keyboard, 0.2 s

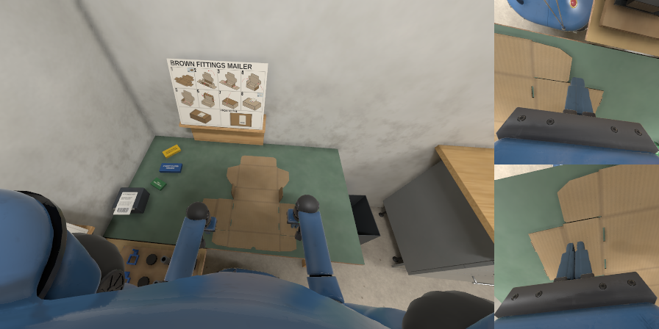R 214 850 262, 0 100 0, -100 0 8, 5. L -176 862 239, 0 100 0, -100 0 9, 0. Base. Head 8 55. Camera 915, 0 82 57, 100 0 0

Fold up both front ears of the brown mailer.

R> d18 f7 s38 x5
